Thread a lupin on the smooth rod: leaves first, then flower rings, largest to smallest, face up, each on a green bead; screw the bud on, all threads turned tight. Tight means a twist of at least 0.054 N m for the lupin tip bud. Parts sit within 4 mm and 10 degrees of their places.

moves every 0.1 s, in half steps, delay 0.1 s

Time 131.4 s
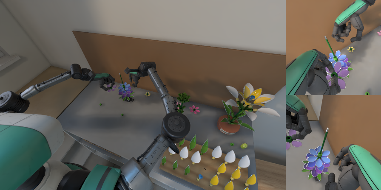C550 R471647395472595487459500591011t518528606i518565608m507543573r490540564l478540557e517612301 L435640388526595482444500417004t518467607i518442608m507455565r490458558l479459553e332609340

R579462430 L534410535500496500500
R578462428500502500500r500500501e548488427 L543428543
R580464427500502500500 L553452549503496500500
R580464427 L553478549t499496498i501505498m500500499r499499499
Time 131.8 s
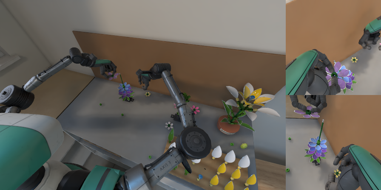C550 R489639379472595489461500592011t518528606i518565608m507543574r490540566l478540559e531610282 L444623397526595483446499416004t518467607i518442608m507455565r490458558l479459553e349601343

R579462430497502500500l500499501 L543500540t499495497i501506497r499499498l500500499
R578462431497502500500 L526510525502498499500m500500498
R576462432498502501500 L510510512t500494497i501507496l500500499
R567468440500502500500 Lt500496498i501505497r500499499
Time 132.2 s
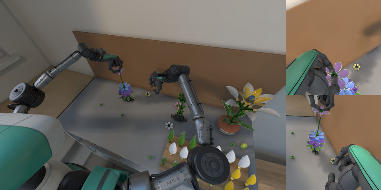C550 R503633366471595489463500593011t518528606i518565608m507543574r490540566l478539560e535610272 L451623403526595483447500415004t517467607i518442608m507455564r490458557l478459552e358601343

R552476452 Lt500497498
R533486471 Lm500500501r500500501
Ll501500501
R503498497
